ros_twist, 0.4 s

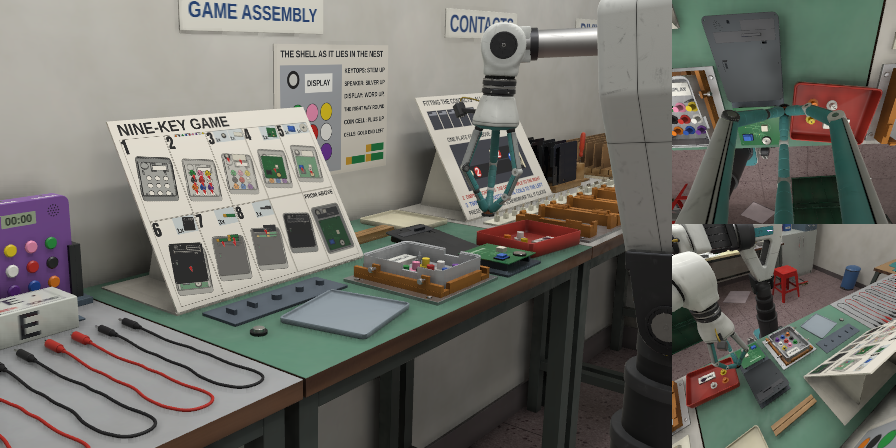R 468 -348 870, 3 2 -100, -54 -84 -3, 3, tips 0 -6 199, 7 5 199, -7 4 199. Camera -253 887 1151, 65 -73 -22, -75 -67 1

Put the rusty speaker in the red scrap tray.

twist: {linear: {x: -0.030, y: -0.226, z: -0.019}, angular: {x: 0.00, y: 0.00, z: 0.00}}
gripper: {position: 0.000}
thumb: {thumb_x: 0.000, thumb_y: 0.000, thumb_z: 0.000}
index: {index_x: 0.000, index_y: 0.000, index_z: 0.000}
middle: {middle_x: 0.000, middle_y: 0.000, middle_z: 0.000}
